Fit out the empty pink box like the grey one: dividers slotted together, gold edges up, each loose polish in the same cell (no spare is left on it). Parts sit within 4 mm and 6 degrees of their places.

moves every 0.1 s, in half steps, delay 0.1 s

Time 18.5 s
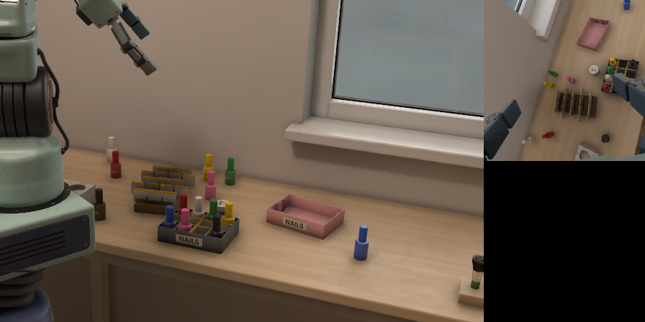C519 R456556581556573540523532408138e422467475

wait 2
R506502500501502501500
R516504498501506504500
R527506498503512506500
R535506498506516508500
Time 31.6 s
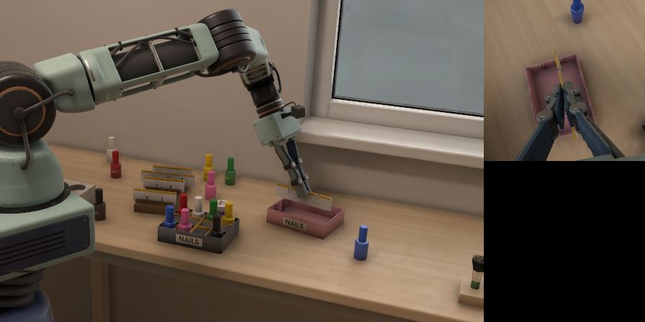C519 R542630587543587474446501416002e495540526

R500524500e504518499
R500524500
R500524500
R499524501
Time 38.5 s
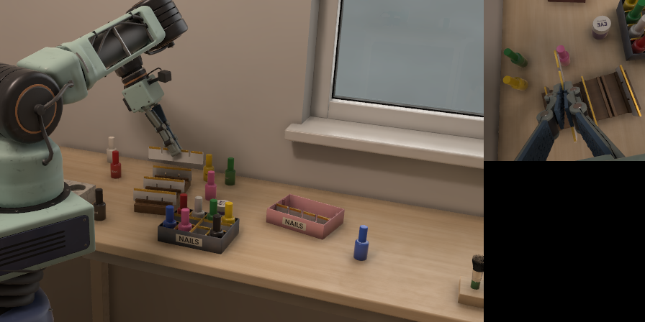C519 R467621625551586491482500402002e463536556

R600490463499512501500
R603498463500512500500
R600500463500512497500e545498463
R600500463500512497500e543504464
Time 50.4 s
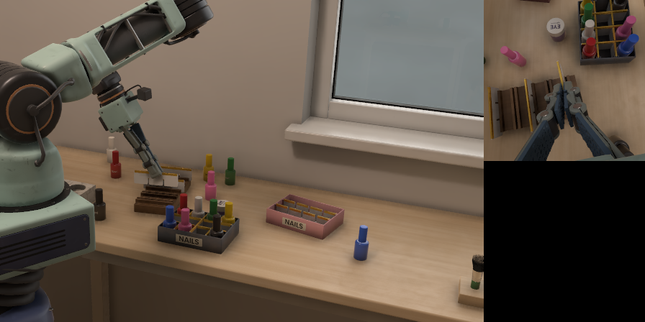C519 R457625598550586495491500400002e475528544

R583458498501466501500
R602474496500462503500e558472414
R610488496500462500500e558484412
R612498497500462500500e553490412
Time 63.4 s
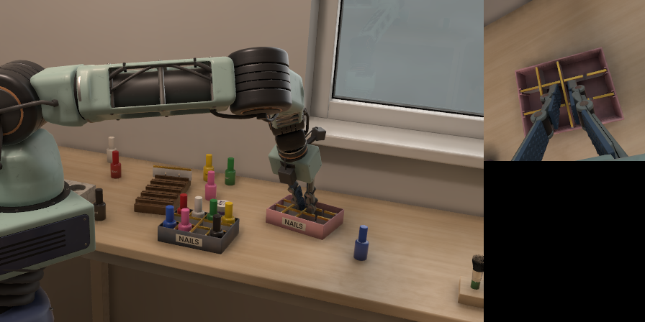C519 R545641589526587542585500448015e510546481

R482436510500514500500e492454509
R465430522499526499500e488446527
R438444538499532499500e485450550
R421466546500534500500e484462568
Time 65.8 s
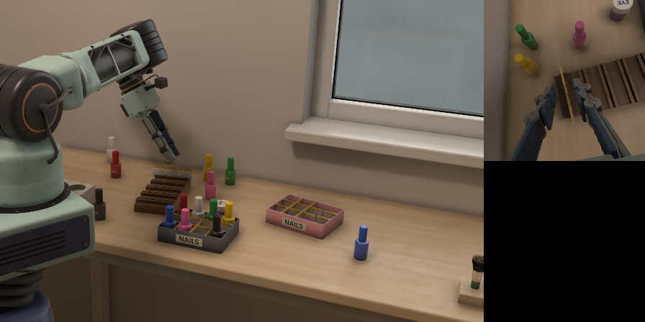C519 R461628638551586492485499401030e453550563

hold
hold
R501516501
R504534501
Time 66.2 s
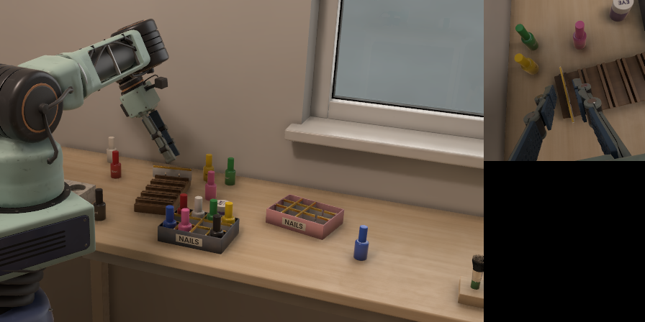C519 R461628638551586492485500401030e453550562

R504542501
R501536501
R500520500
hold
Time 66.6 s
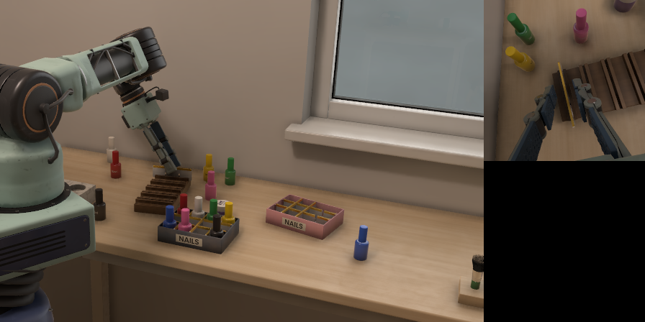C519 R462636638551586492485499401030e452554563

hold
R500500500500500500470
hold
hold
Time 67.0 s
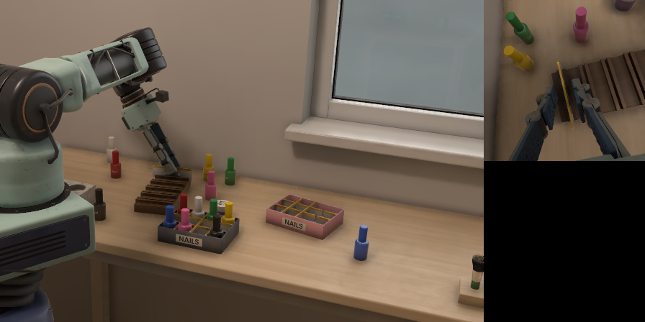C519 R462637638551586492485500401022e452554563

hold
hold
hold
R500496500
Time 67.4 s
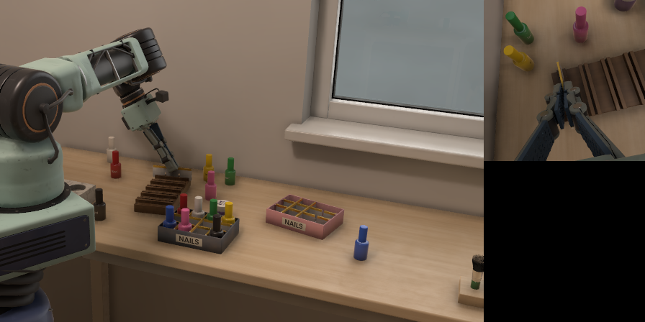C519 R462637638551586492485500401002e452554563

R500482500
R500466500
R500456500e507480496
R500458500e506484497
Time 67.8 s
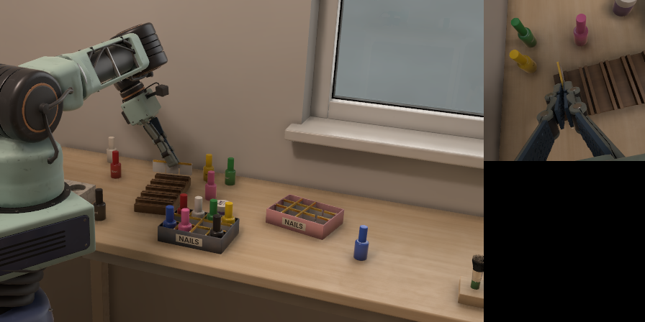C519 R462632638551586492486500401002e453552563

R500476500
R499492501
hold
hold
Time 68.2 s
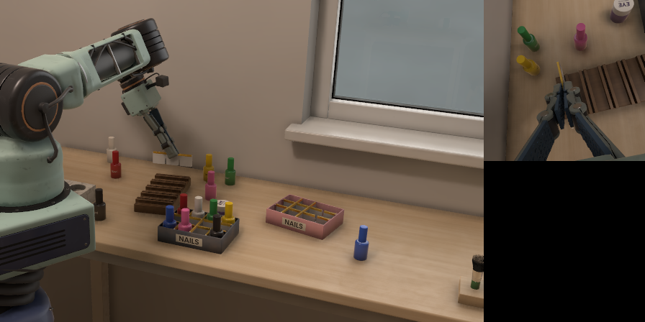C519 R462627638551586492485500401002e453550562

R507478496500492500500
R518456490500486500500
R548450474501478501500
R572462458501474501500e598448434
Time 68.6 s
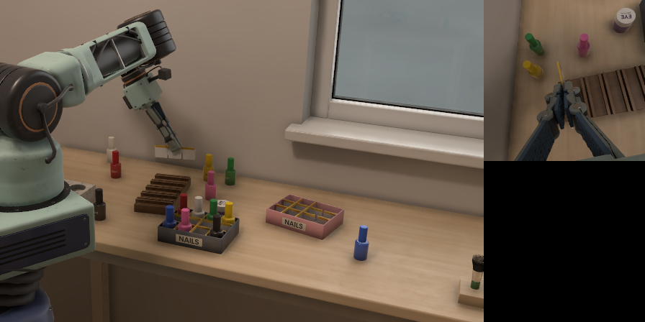C519 R465621636552586496493500400002e457545560

R588476449500470503500e605458421
R593490448499470501500e594468418
R595498445500470500500e587470411
R595500445500470500500e578476409
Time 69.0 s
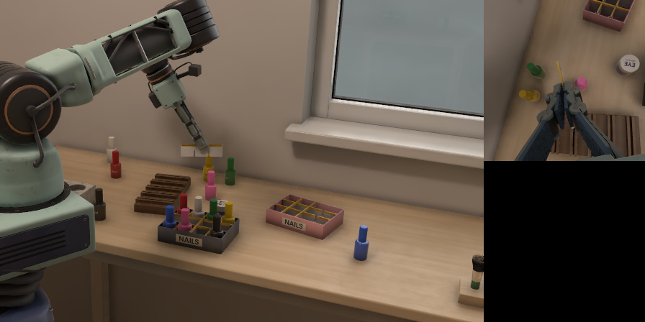C519 R484617625551586509516500401002e478535544

R593498445499470501500e568476404
R591500447499470501500e561480400
R596500445500470500500e557486396
R594500447500470500500e548492396
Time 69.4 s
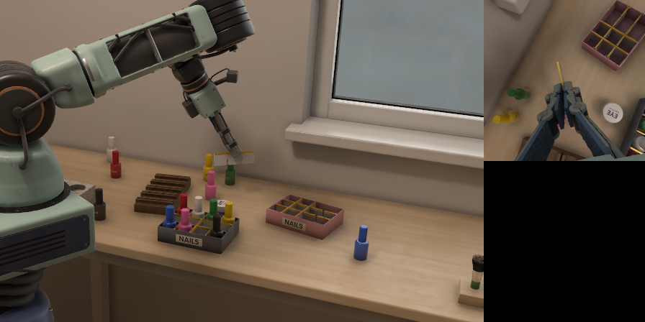C519 R504617613547586520538500408002e494530523

R594498447500470500500e541496395
R593498445501470501500e533498398
R593500445500470500500e526502399
R593502445500470500500e520508405
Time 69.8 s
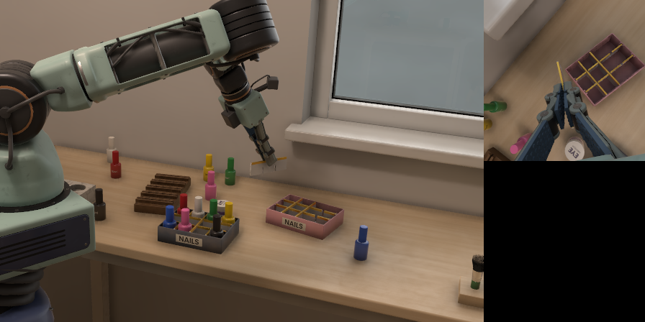C519 R525617601542586530558500419002e503529500

R594506447501470499500e516516412
R593512448501468499500e513524421
R583532450500468500500e513542432
R569548458500472500500e512552448
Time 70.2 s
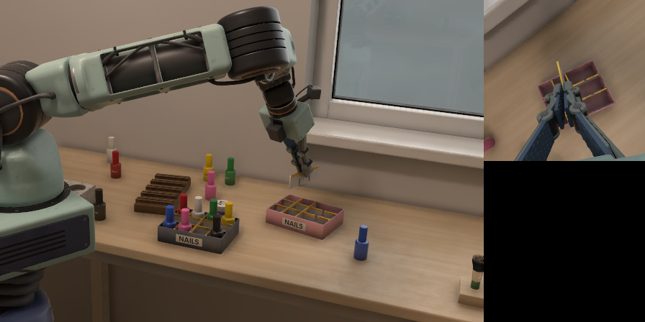C519 R544619589534586539576500435002e507533481

R542552474501478499500
R518546490501484499500
R506528497499492499500
R500510500
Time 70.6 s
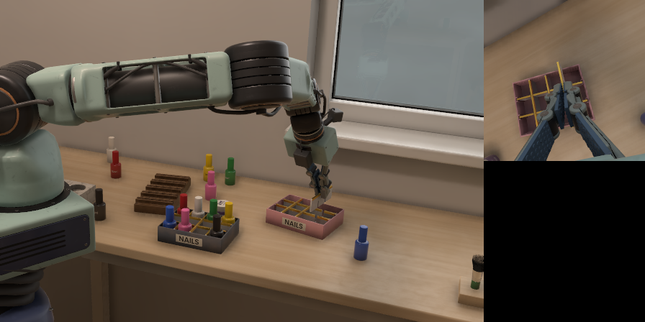C519 R552630584527586544585501447002e509543474

hold
hold
R500510500
R499522499500498500500
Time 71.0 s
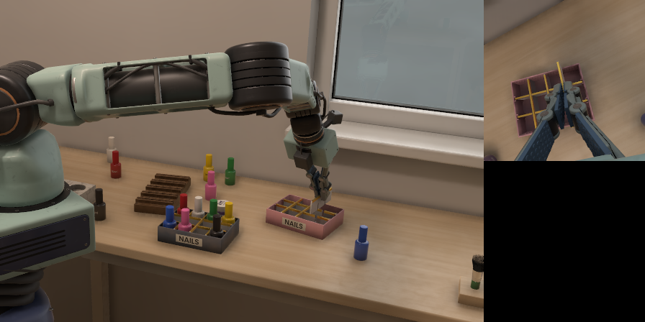C519 R552630584527586544585500447002e509543474

R499528499
R500526500
R500528500e503524500
R500528500e503522503
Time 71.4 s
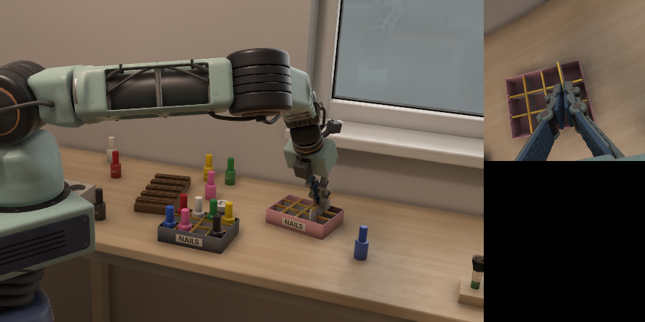C519 R552636584527586544585500448002e510546475

R500526500e501516501
R499524499
R500516500
hold
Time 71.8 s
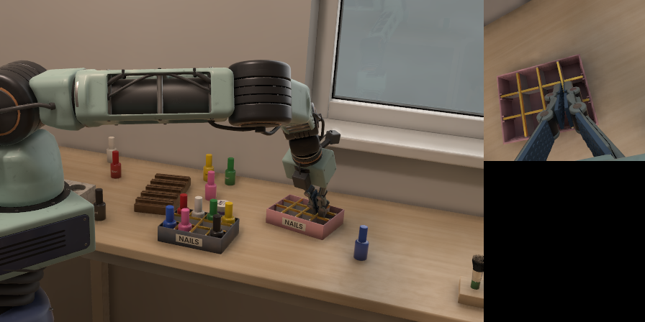C519 R552641584527586544585500448002e510550475

hold
hold
R500500500500500500510
R500500500500500500509
hold
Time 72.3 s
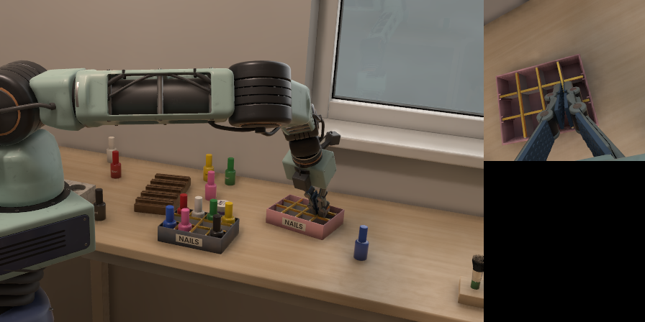C519 R552641584527586544585500448003e510550475

hold
R500496500
R500476500
R497452503500500500525
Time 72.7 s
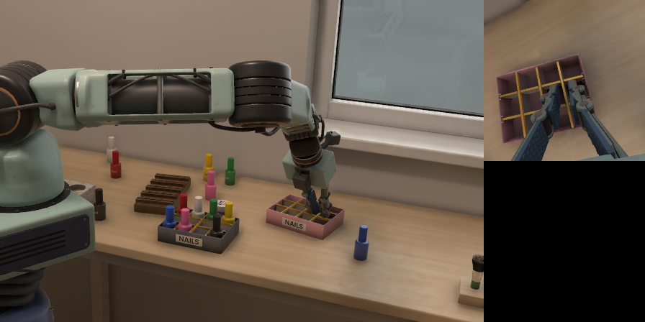C519 R552641584527586544585500448015e510550475

R483432517e496464501
R468430536
R451446559501498499500
R437468573e495478554
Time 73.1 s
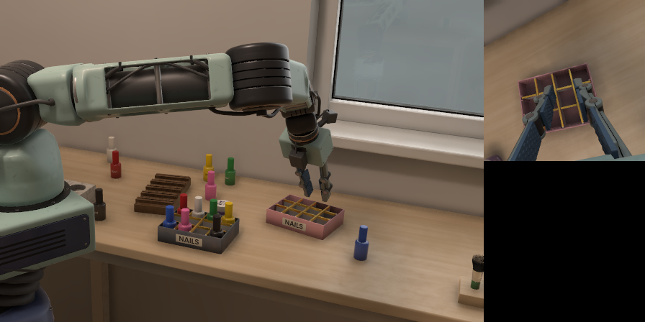C519 R549628587527586544585500447039e509542476

R429486579e495492562
R430494580500498500500e494500569
R429498581e490498574
R429500579e487500571
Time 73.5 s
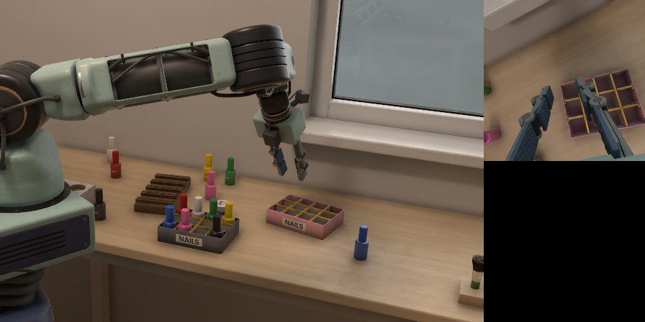C519 R534624604527585545586500449040e508539490

R429498579501498499500e484502571
R429498579e481508574
R429500579
R427500580503498500500
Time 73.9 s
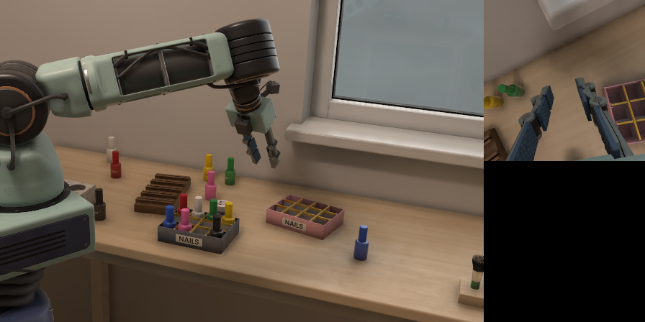C519 R519623622527585545586500450040e504540506

R432498579e468508573
R439496569501498499500e468512567
R448498556e472512554
R462500541500498500500
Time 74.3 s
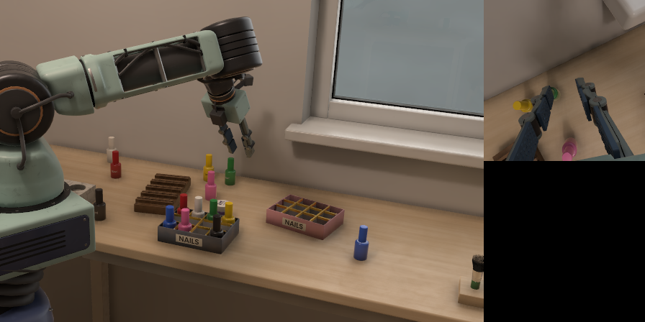C519 R504623638527584546587500451040e497542523

R483500520
R494500506
hold
hold
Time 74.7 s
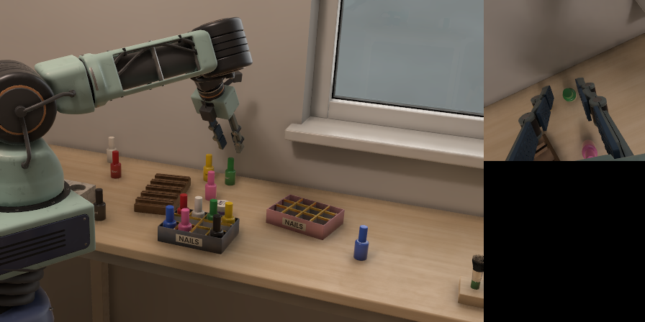C519 R499623644526585547587500451040e494543528

R504514501
R504528501
R503538503
R501536501
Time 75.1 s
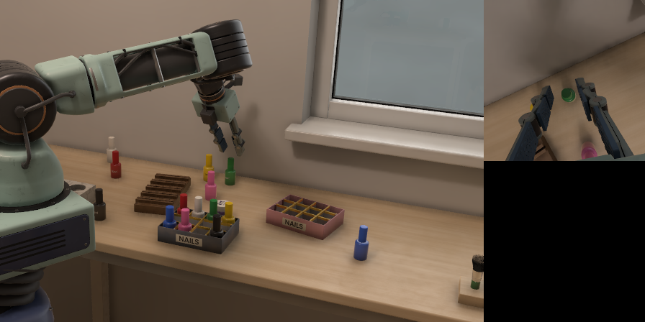C519 R500626644526585547587500451040e494544529

R500534500e501522501
R499528501e501522501
R500516500
R500506500
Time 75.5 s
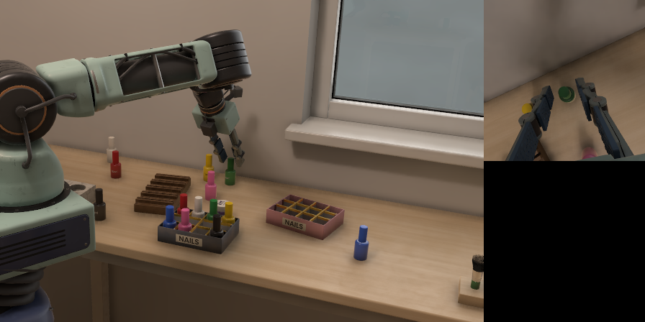C519 R500633645526584547587500451040e494549530

hold
R500500500500500500460
hold
hold
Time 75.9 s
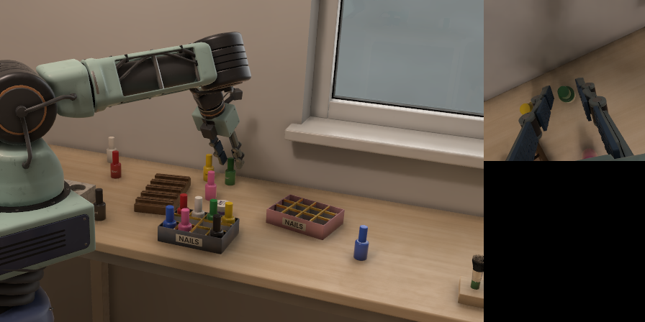C519 R500634645526584547587500451037e494549530

hold
hold
hold
R500496500
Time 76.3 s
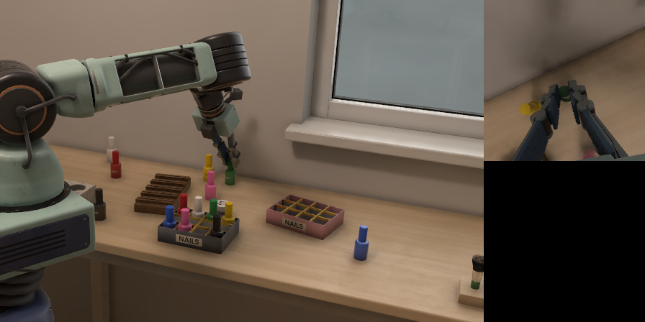C519 R500634645526584547587500452016e494549530

R500482500
R500468500
R500460500
R500462500
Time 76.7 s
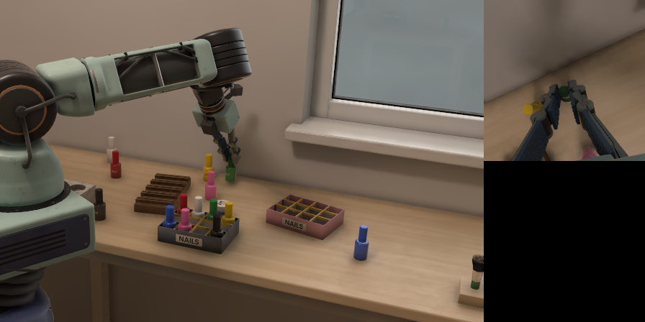C519 R500630645526584547587500451016e494547529

R500474500
hold
hold
hold
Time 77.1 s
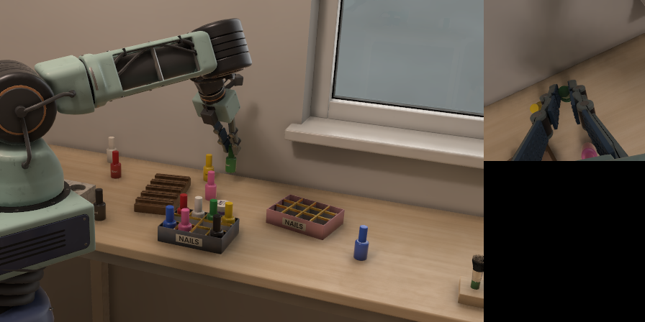C519 R500625645526584547587500451016e494543529

hold
R503478497500502500500e501492496
R508456491500506500500e503480489
R525438477500510500500e508468474
R543438461500510500500e515460459
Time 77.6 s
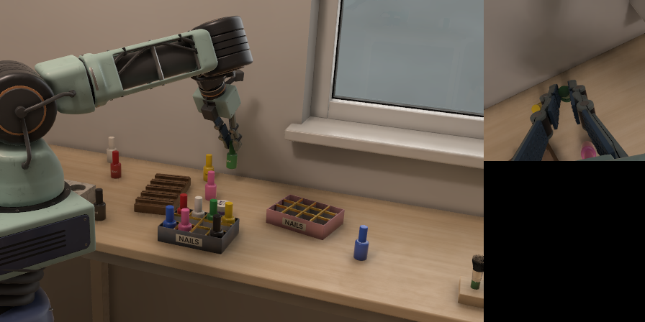C519 R501620644527584546586500450016e494541528

R559448446500510500500e522464446
R569466436500512500500e525474440
R573482431500512500500e525482437
R573490431500512500500e522486438
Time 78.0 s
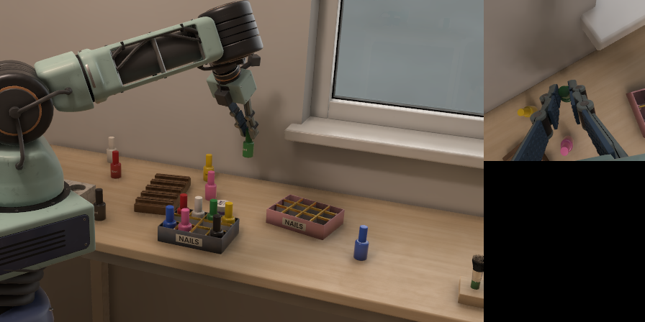C519 R512610632531584544582500443016e499534517

R574498430500512500500e520492439
R574500430499512501500e518494442
R574500430499512501500e513492443
R574500430500514500500e512496445
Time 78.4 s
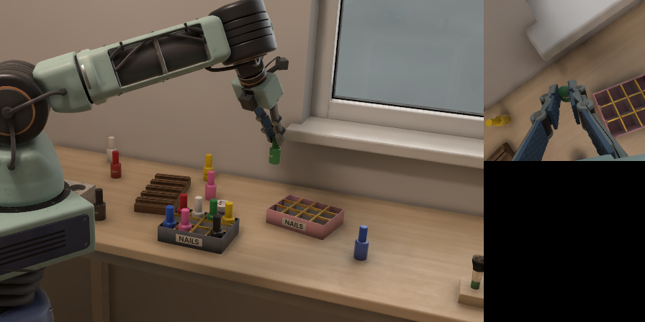C519 R528609617534584541577500436016e503532503

R574502430499514499500e511500446
R573510431499512499500e511506449
R564526437500512500500
R555540447500512500500
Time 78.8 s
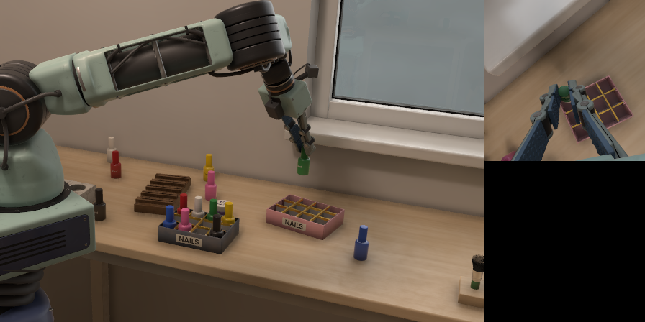C519 R544610602538584538570500429016e506532491

R535544467499508499500
R515540484499506499500e506522497
R504524496e504518501
Re501506501
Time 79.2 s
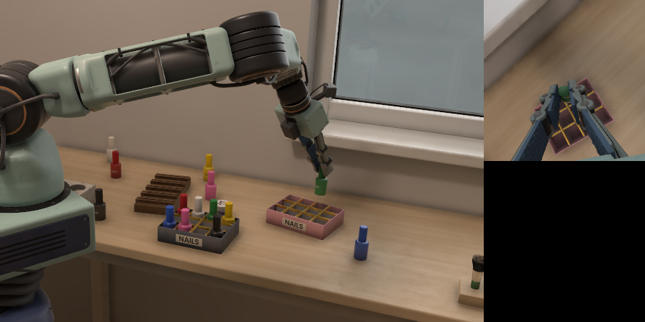C519 R553618594541584535565500424016e507536487

hold
hold
R500516500
R500530500499500499500
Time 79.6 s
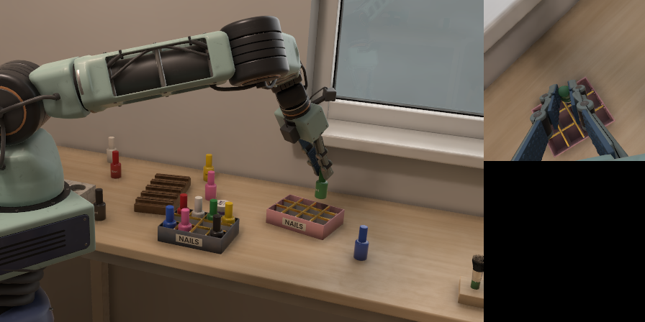C519 R553620594541584535565499424016e508536487

R500536503
R499532501
R499532499
R499530499e504522501
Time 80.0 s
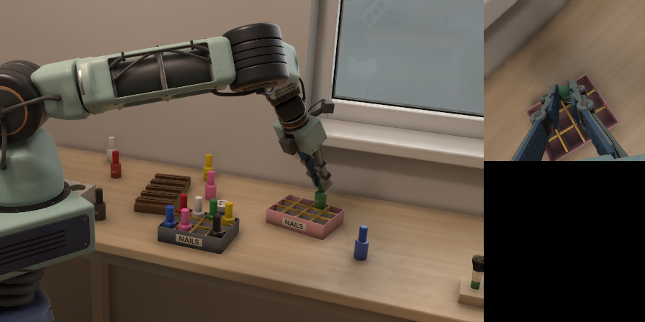C519 R553627594542584534565499424016e508539489

R500526500
R500520500
R500512500
hold
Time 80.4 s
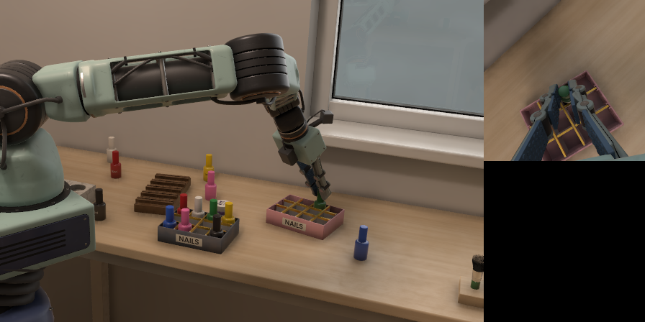C519 R553633594542584534565499424016e509543490

hold
hold
R500498500500500500510
R500500500500500500506
R500500500
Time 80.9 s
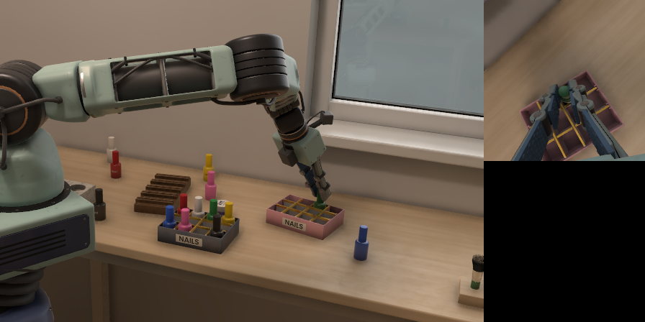C519 R553633594542584534565499424019e509543490

hold
R500486500
R500462500
R480452512500496500518e496476499
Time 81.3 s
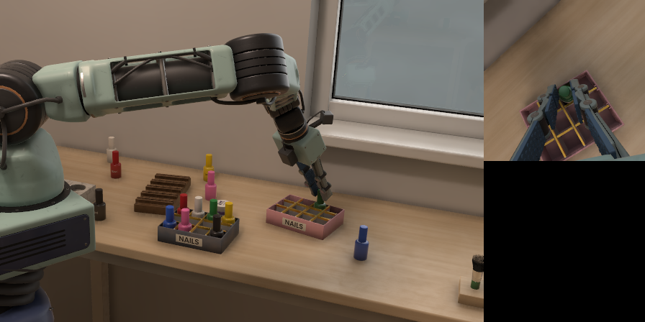C519 R553632594542584534565499424022e509543490

R445462533500490500500e493476510
R420478550500486500500e493484524
R407488558500484500500e492490534
R407498555500484500500e492496540
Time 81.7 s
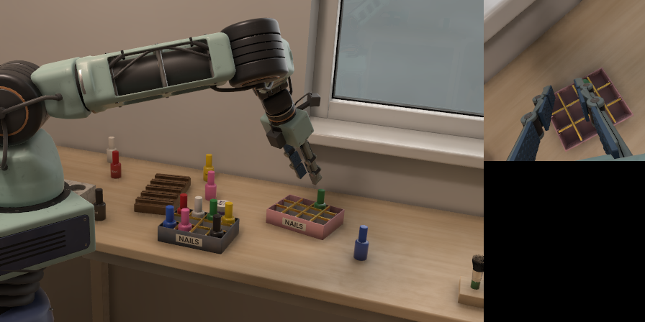C519 R543624600539584537570499428040e507538492

R405500558500484500500e491498544
R405500558500484500500e489500545
R403500559500484500500e486502551
R403500559501484501500e485502550
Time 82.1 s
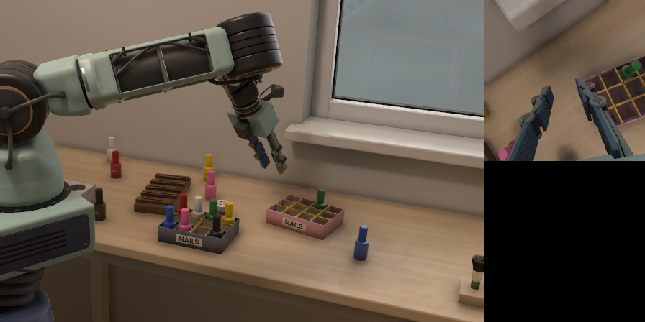C519 R522623612535584541578498437040e505537501

R405500558501484501500e482502553
R407500555500484500500e479504555
R405500558499484501500e477506558
R407500558499484501500e474508558
